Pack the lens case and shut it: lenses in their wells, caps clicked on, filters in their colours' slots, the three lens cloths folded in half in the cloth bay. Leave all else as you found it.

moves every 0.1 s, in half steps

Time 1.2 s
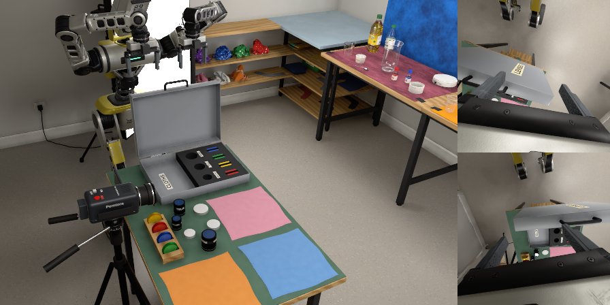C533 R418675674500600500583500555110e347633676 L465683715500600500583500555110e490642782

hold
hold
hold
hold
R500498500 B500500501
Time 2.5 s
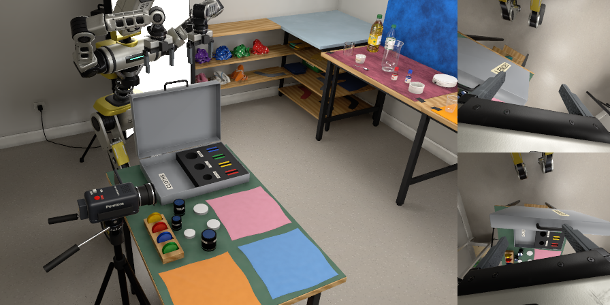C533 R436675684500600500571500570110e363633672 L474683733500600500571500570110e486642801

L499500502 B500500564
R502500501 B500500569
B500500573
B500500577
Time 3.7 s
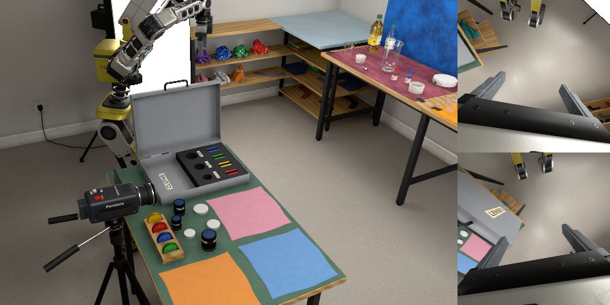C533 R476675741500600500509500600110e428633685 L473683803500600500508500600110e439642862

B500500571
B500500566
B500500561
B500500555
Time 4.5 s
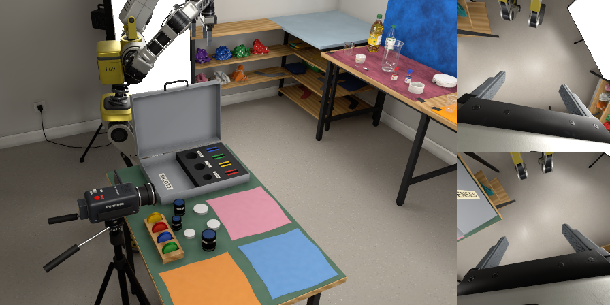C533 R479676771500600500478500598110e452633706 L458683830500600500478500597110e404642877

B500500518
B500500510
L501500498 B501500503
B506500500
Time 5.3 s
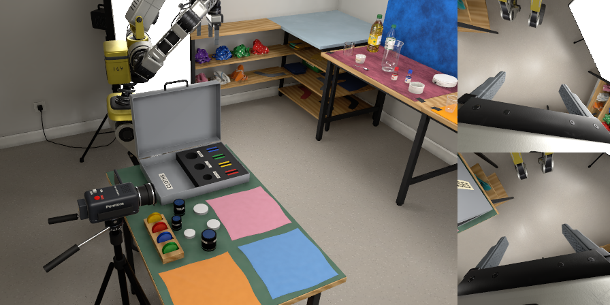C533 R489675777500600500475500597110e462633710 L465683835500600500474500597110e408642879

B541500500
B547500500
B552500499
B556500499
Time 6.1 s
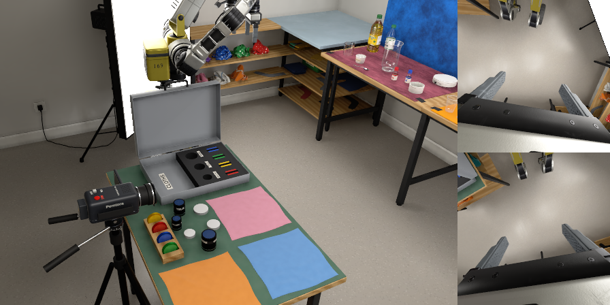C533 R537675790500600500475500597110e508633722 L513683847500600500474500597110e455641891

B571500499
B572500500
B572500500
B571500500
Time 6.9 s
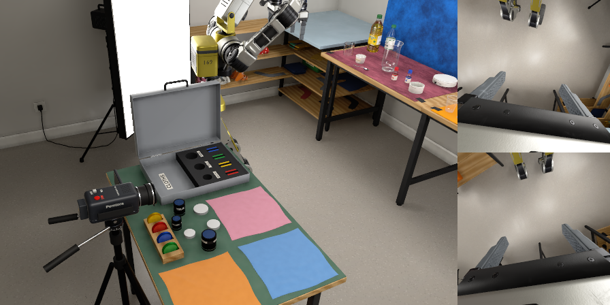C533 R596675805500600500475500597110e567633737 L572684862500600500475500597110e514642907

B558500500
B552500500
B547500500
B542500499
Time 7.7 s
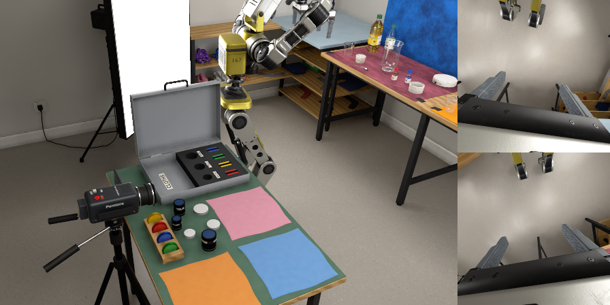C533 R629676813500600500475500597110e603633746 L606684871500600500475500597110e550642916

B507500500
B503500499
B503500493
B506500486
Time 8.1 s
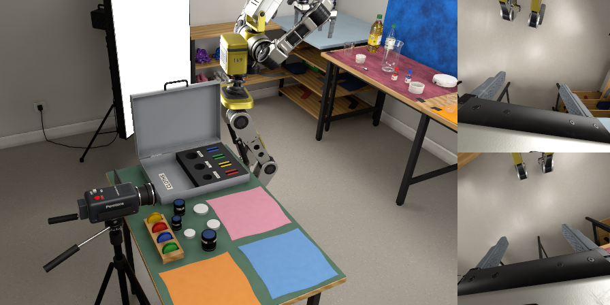C533 R630675812500600500476500597110e605633746 L608683870500600500476500597110e553641916

B509500478
L503500500 B513499471
B516499464
B519499457
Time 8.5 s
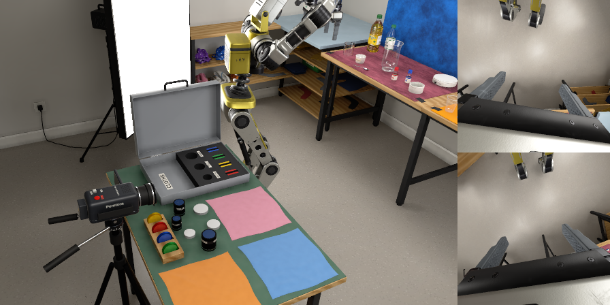C533 R637675803500600500486500599110e605633741 L620683863500600500486500599110e567641915

R501500498 B522499450
B524499445
L501500498 B526499440
B528499434
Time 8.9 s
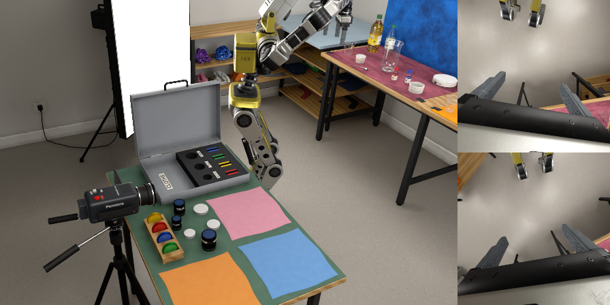C533 R645675787500600500503500600110e603633731 L639683849500600500503500600110e595641909

B530498430
L501500498 B532498426
R500500497 B534497423
B535497420
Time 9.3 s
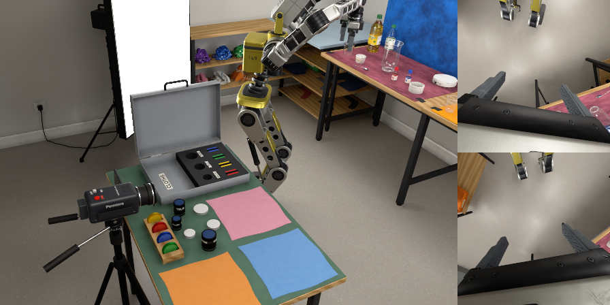C533 R652675763500600500526500597110e598633718 L660683824500600500526500597110e630641893

B535497419
B535498418
L498500499 B535498417
B536497417
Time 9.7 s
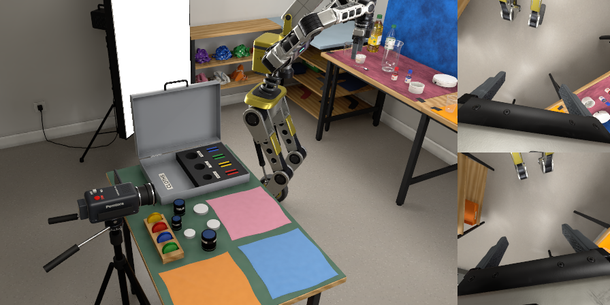C533 R653675735500600500549500587110e589633706 L676683793500600500549500587110e664641868

B536497418
B535497419
B534497421
B532498425
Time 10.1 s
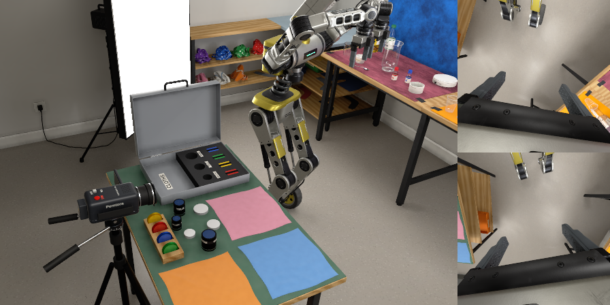C533 R647675709500600500569500573110e578633696 L683683760500600500569500573110e690641834

L500500500 B531498428
B529498432
R500500500 B527498437
B525499443
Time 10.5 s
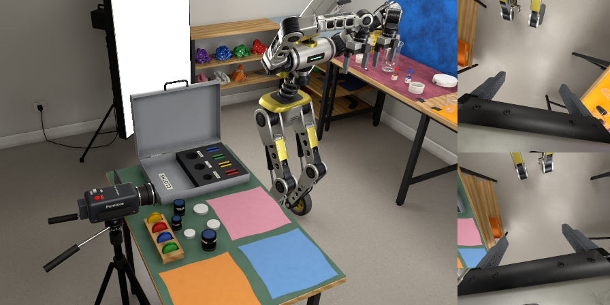C533 R637675689500600500582500557110e567633690 L683684731500600500582500557110e705641802

B522499448
B520499454
B517499460
L500500503 B514500467
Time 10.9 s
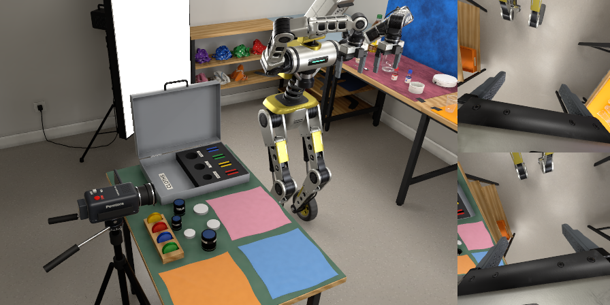C533 R629675677500600500589500546110e559633687 L680684713500600500589500546110e712641778

R502500501 B511500475
B508500482
R502500501 B504500490
B503500496
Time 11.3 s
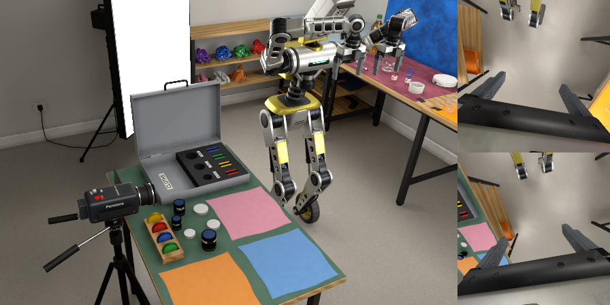C533 R626676673500600500591500541110e556633687 L679684707500600500591500542110e713642769

B509500500
B521500501
B534500500
B546500500
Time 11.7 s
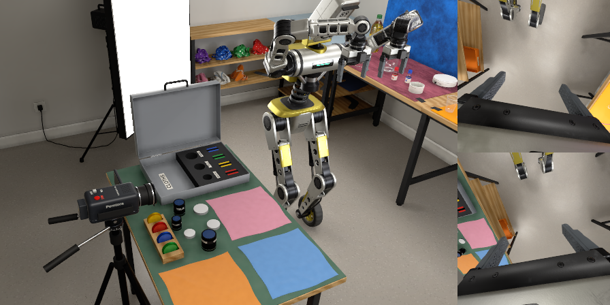C533 R630675664500600500591500542110e559633679 L683683697500600500591500542110e717642762

B554500500
B560500500
L501500498 B563500500
B563500500
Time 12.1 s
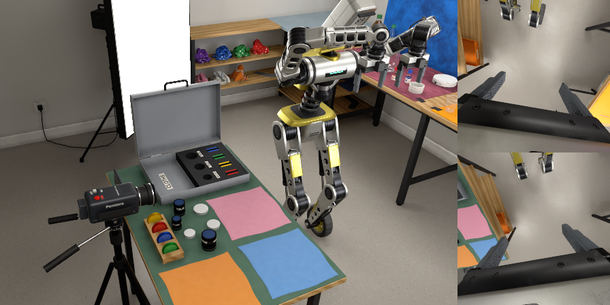C533 R641675640500600500591500542110e570633656 L694683673500600500591500542110e727642738

B559500500
B552500500
B544500500
B534500500
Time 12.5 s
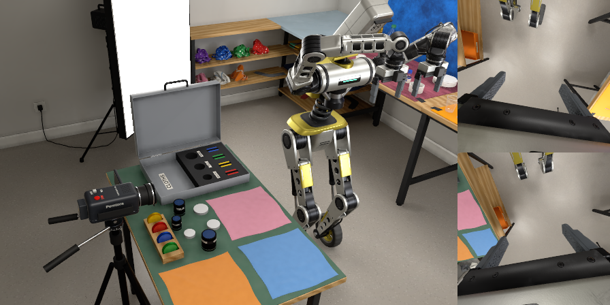C533 R650676620500600500591500542110e579633635 L703684653500600500591500542110e737642717

B521500500
B508500500
R498498506 B503500495
B506500484
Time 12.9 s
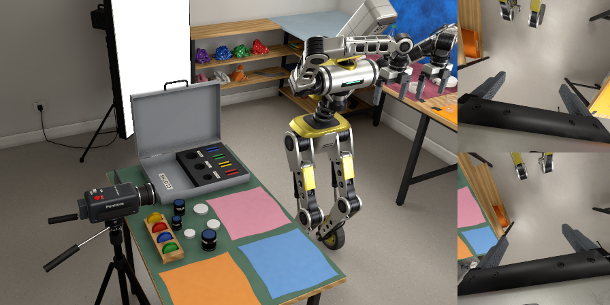C533 R651675617500600500591500541110e582633630 L704683649500600500591500541110e740642711

B512500472
B518500461
B522499451
R498500499 L498500499 B526498442
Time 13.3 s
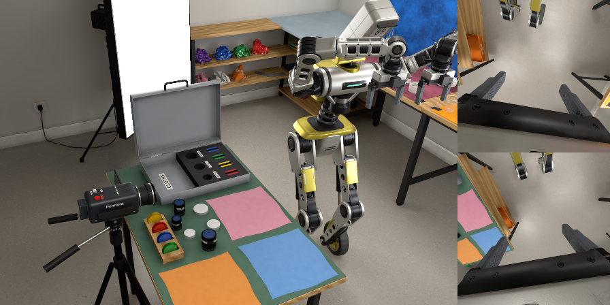C533 R641675607500600500596500529110e575633629 L698683632500600500596500529110e741642692

R497500498 B529498435
B531498429
B533498425
R499500502 B534498423
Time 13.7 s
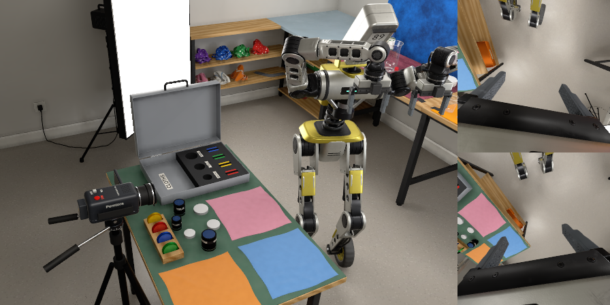C533 R621675593500600500600500507110e562633629 L683683605500600500600500507110e738641656

L498500499 B534498423
B533498424
B532498426
B530498431
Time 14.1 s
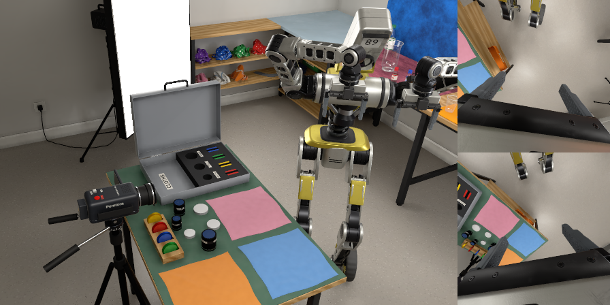C533 R598676583500600500599500484110e548633633 L660683581500600500599500484110e726641618

B528498437
B524498445
B520499455
B515500465
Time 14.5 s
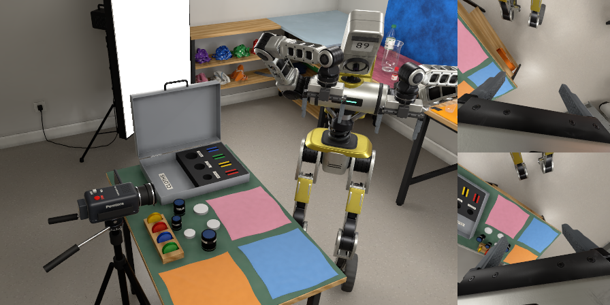C533 R581676580500600500595500469110e539633637 L642683568500600500595500469110e711641592

L503500502 B511500475
R503498500 B506500487
R503500500 L502498501
hold
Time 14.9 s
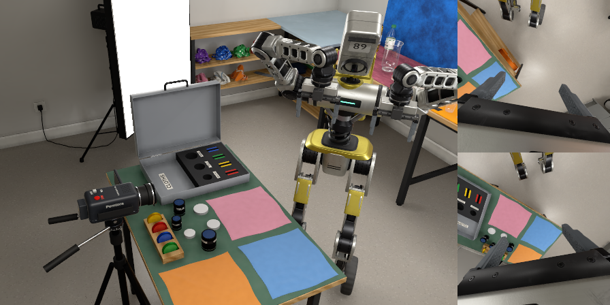C533 R578676580500600500594500465110e537633638 L638683566500600500594500466110e707642585

hold
hold
hold
B500500496
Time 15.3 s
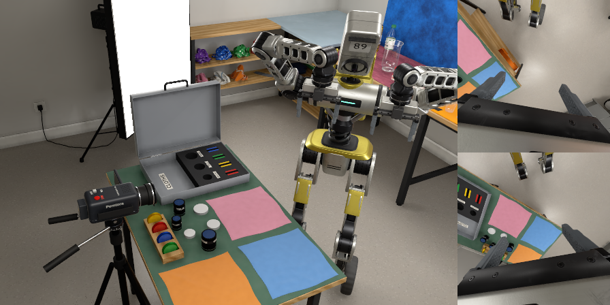C533 R578676580500600500594500466110e537633638 L639683566500600500594500466110e707642586

B500500485
B500500469
R497500500 L497500500 B500500454
B500500442
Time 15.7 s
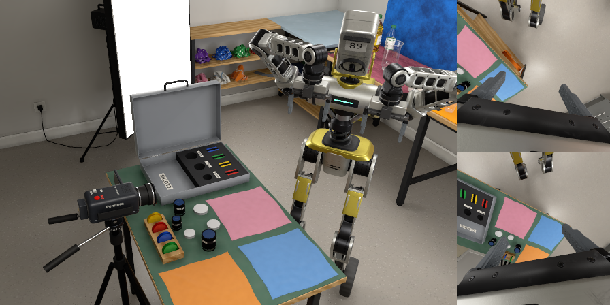C533 R569676586500600500590500456110e535633646 L628683566500600500590500456110e700642579

R499500502 L497500500 B500500434
R499500502 B500500431
B500500433
B500500440
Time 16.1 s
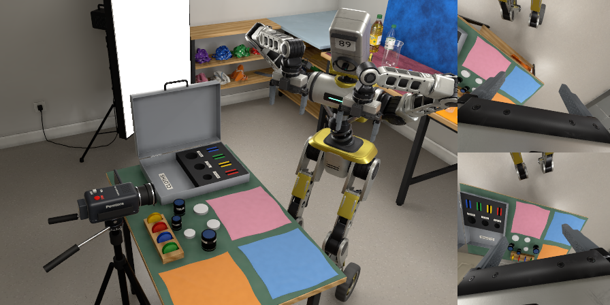C533 R553676600500600500579500438110e532633666 L607683568500600500579500439110e680641567

B500500449
B500500462
R501500498 B500500478
L503500500 B501500490
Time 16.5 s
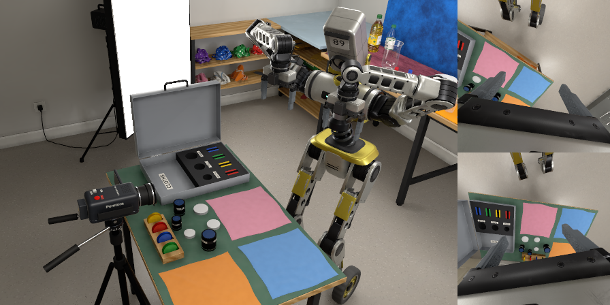C533 R547676608500600500572500431110e533633677 L597683571500600500572500431110e668641561

R502500497 L504500498 B507500486
R501500498 L501500498 B515500470
R496502499 B522499452
R494502501 B527498441
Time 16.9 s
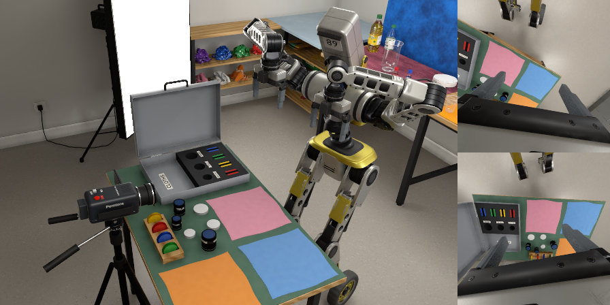C533 R536676612500600500565500424110e530633681 L583683570500600500565500424110e655642555

L496500502 B529498437
R499500502 B528499440
L500500500 B523499449
B516499464
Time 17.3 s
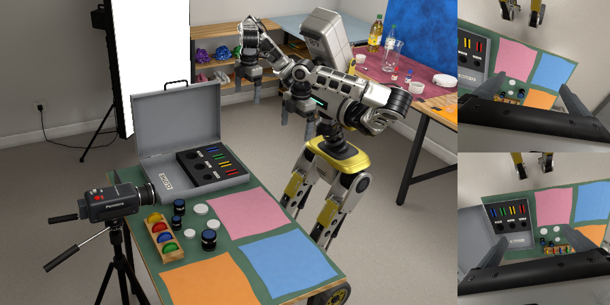C533 R519676621500600500551500414110e526633691 L558684571500600500551500414110e626641544

B508500482
R506498499
R505498496 L505500496 B500500500
B501500498
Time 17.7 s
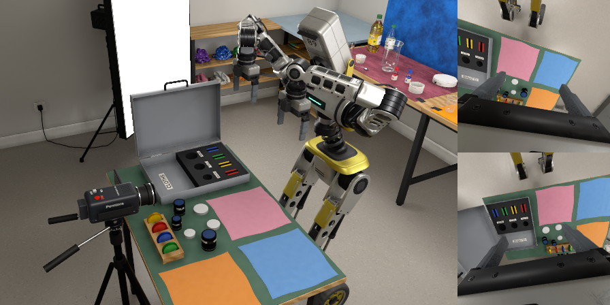C533 R519675622500600500549500413110e525633693 L556683572500600500549500413110e620642542

L499500502 B502500495
B503500493
B504500492
B504500491
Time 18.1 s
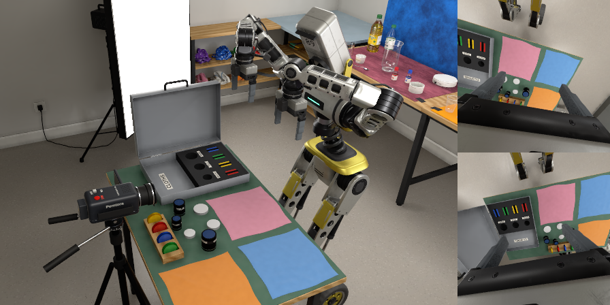C533 R516675623500600500547500412110e525633694 L553683573500600500547500412110e617642542

B505500490
B506500488
B506500487
B506500486
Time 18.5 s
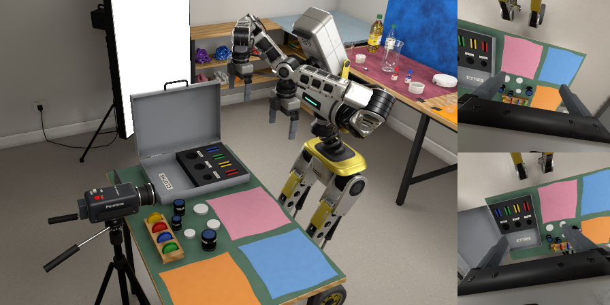C533 R513676625500600500544500410110e524633696 L548683574500600500544500410110e611642541

B507500485
B507500485
B507500484
B508499483
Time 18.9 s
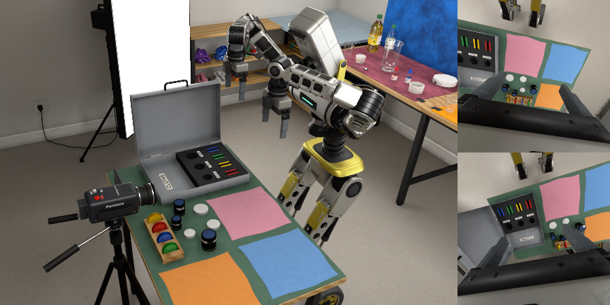C533 R509675629500600500540500408110e523633698 L541683575500600500540500408110e603642539

B508499483
B508500483
B508500483
B508500482
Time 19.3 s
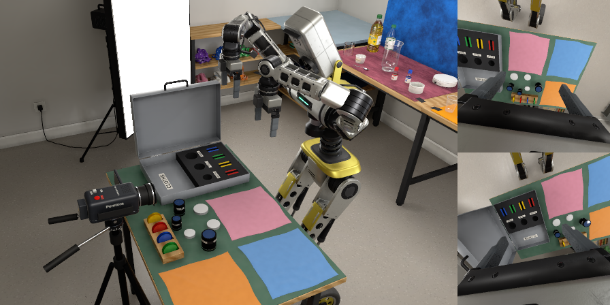C533 R505675633500600500535500406110e523633701 L534683578500600500535500406110e594642539

B508500482
B508500483
B508500484
B507500484
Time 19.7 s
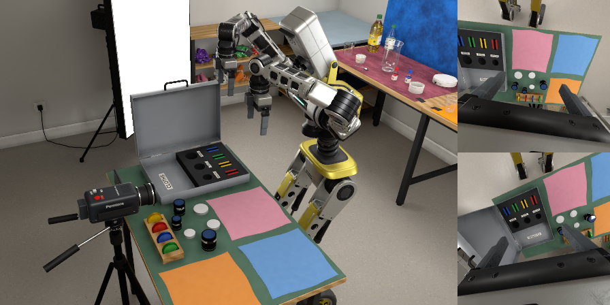C533 R501675637500600500530500405110e522633704 L527683580500600500530500405110e585642538

B507500484
B507500485
B507500486
B506500487
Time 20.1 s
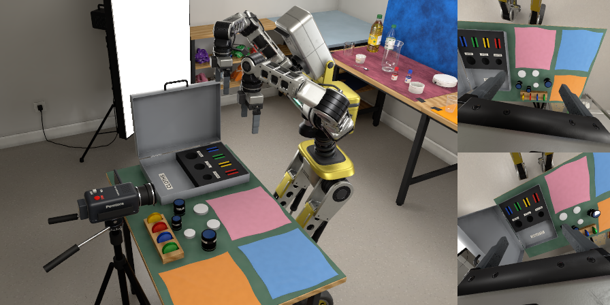C533 R497676641500600500525500403110e522633707 L521683583500600500526500403110e577642538

B505500488
B505500489
B505500490
B504500492
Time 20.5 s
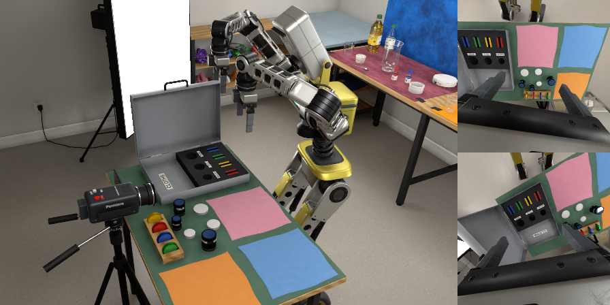C533 R495676643500600500522500403110e522633709 L517683585500600500523500403110e571642538

B503500493
B502500495
B502500496
hold
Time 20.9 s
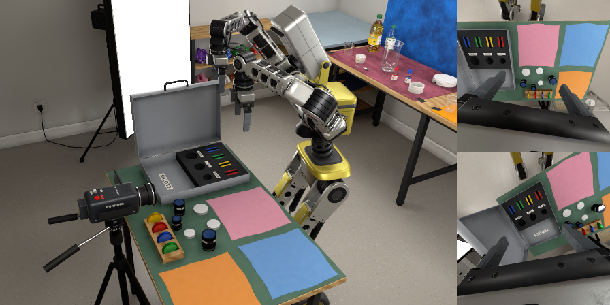C533 R494675645500600500521500402110e522633710 L515683586500600500521500402110e568642538

hold
hold
hold
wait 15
B500500494
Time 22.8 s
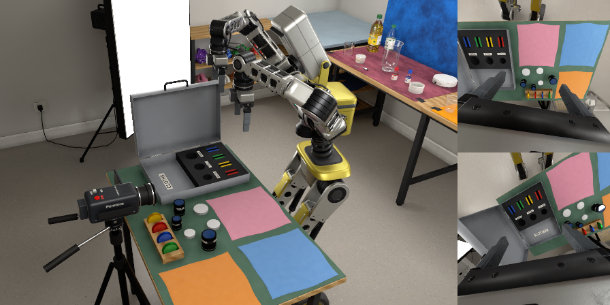C533 R494675645500600500521500402110e522633710 L515683586500600500521500402110e568642538

B500500480
L499500502 B500500462
R499500504 B500500448
B500500442
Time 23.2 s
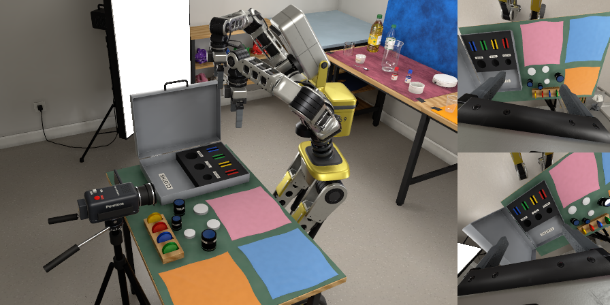C533 R494676655500600500511500401110e528633717 L509683594500600500511500401110e557642542

B500500444
L500500500 B500500454
B500500471
R500500497
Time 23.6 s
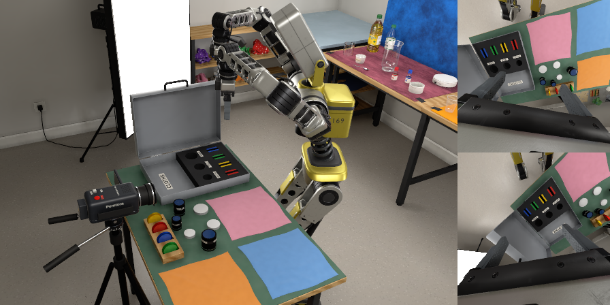C533 R496675669500600500497500400110e539633726 L502683607500600500497500400110e542641548

L501500496
hold
hold
R500500500
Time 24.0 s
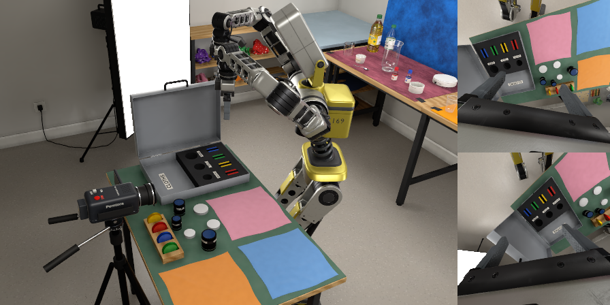C533 R496675669500600500497500400110e539633726 L503683607500600500497500400110e543642548

hold
hold
hold
R506502505499498502500 L500508487
R513504510500494503500 L498516473500502500493
